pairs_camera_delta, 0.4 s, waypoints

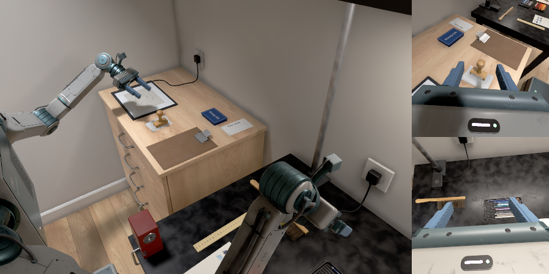R 256 164 660, 58 38 72, 53 49 -69, 110. L -270 -196 1297, 79 61 -4, -46 55 -70, 62. Camera 769, -5 -80 -60

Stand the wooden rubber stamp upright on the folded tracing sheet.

done
